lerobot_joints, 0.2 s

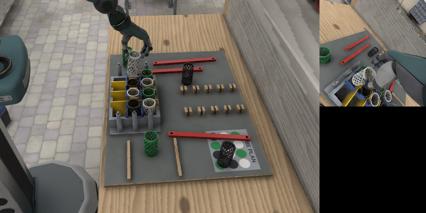R joints -1 15 124 12 2, 529 23 199, -14 2 -99, 99 -2 -14, 39, tips 16 20 124, 24 74 125, 6 75 125. Torso joints 719. Base. Camera 372 -868 843, 19 67 -71, 97 -26 2
{"j1.pos": -0.7, "j2.pos": 14.6, "j3.pos": 123.9, "j4.pos": 12.3, "j5.pos": 2.3, "grip.pos": 41, "thumb_x.pos": 15.5, "thumb_y.pos": 20.0, "thumb_z.pos": 124.1, "index_x.pos": 24.1, "index_y.pos": 74.4, "index_z.pos": 124.8, "middle_x.pos": 6.3, "middle_y.pos": 74.6, "middle_z.pos": 124.7, "t1.pos": 718.6, "forward.pos": 0.0, "left.pos": 0.0, "turn_left.pos": 0.0}

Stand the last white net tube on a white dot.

{"j1.pos": -1.1, "j2.pos": 14.5, "j3.pos": 124.4, "j4.pos": 11.7, "j5.pos": -0.1, "grip.pos": 26, "thumb_x.pos": 15.6, "thumb_y.pos": 26.4, "thumb_z.pos": 123.1, "index_x.pos": 23.7, "index_y.pos": 72.2, "index_z.pos": 124.4, "middle_x.pos": 6.3, "middle_y.pos": 71.5, "middle_z.pos": 123.9, "t1.pos": 718.6, "forward.pos": 0.0, "left.pos": 0.0, "turn_left.pos": 0.0}
